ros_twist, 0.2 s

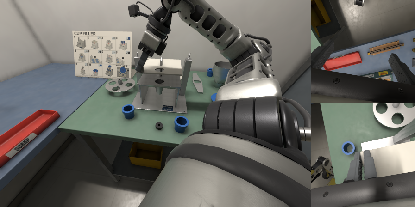R 375 -325 197, 43 25 -87, 50 -86 1, 6. L 287 184 357, 0 0 -100, 0 100 0, 110. Base. Head -51 40. Camera 93 -66 339, 48 -60 -64, -78 -62 0

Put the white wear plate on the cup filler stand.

right_twist: {linear: {x: 0.003, y: -0.003, z: -0.119}, angular: {x: 0.00, y: 0.00, z: 0.00}}
right_gripper: {position: 0.000}
left_twist: {linear: {x: 0.000, y: 0.000, z: 0.000}, angular: {x: 0.00, y: 0.00, z: 0.00}}
left_gripper: {position: 0.110}
cmd_vel: {linear: {x: 0.000, y: 0.000}, angular: {z: 0.00}}
head: {pan: 0.00, tilt: 0.00}
